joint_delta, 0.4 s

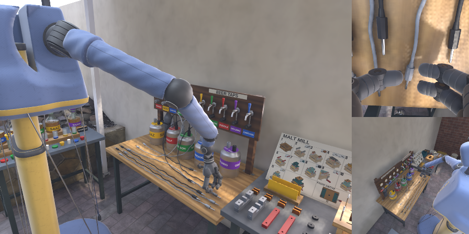R joints 55 57 -97 74 -49 -21 97, 676 -648 34, 7 -21 -98, 99 15 4, 22, tips 0 -23 159, 15 21 160, -15 22 160. Torso joints 938. Base. Camera -210 -1355 845, 61 73 -31, 77 -63 2

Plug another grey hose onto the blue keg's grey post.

R475475520453495503559501t500500500i500500500m500500500 B500500500
